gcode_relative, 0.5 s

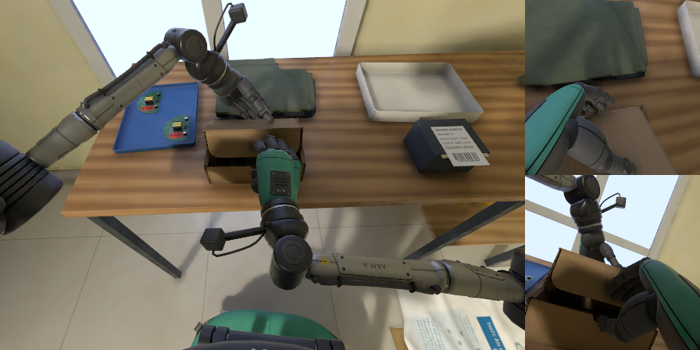R 432 54 881, 68 32 -66, 72 -8 69, 33, tips 15 23 124, 21 71 126, 4 70 125, -12 71 122, -27 74 109. L 570 44 884, -33 -72 -61, -82 -10 56, 90, tips 15 5 124, 21 -99 125, 4 -100 126, -13 -100 122, -28 -99 105. Base. Head 6 47. Camera 140 8 1264, 56 7 -82, 10 -99 -1

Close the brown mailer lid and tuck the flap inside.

T1 G91 G1 X13.6 Y1.9 Z-2.0 A-0.1 B-0.2 C-0.1 S34.9
T1 M100 (middle) 0.2 1.7 -0.3
T1 M100 (ring) 0.0 0.2 -0.1
T2 G91 G1 X-0.7 Y-0.4 Z0.1 A0.0 B0.0 C0.0 S90.5
T2 M100 (thumb) -1.1 0.4 0.7
